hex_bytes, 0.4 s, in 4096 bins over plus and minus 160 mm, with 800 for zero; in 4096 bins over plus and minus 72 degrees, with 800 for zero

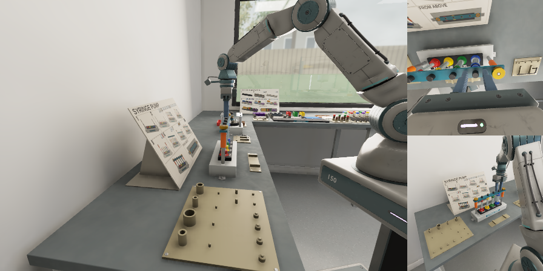R 104 141 892, 1 100 -1, 16 0 99, 34. Camera 338, 0 26 96, 100 1 0

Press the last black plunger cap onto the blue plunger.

6367FD58B80080080036D
